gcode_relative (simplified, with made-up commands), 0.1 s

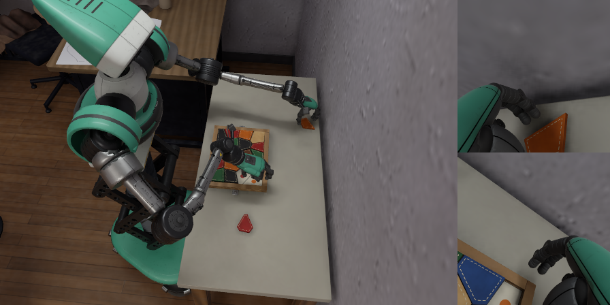R 453 -45 70, 10 5 -99, 99 -3 10, 67, tips 14 5 125, 24 88 125, 7 87 125, -10 41 61, -22 40 56. L 660 289 32, 1 -1 -100, -87 -49 0, 56, tips 15 -11 124, 24 -82 126, 7 -83 125, -10 -40 66, -22 -39 60. Base. Camera 422 -808 1196, -6 60 -79, 100 9 0

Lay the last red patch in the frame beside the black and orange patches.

T1 G91 G1 X-2.3 Y-22.6 Z-4.1 A-0.2 B0.4 C-3.4 S68.2
T2 G91 G1 X0.0 Y0.0 Z0.0 A0.0 B0.0 C0.0 S56.7
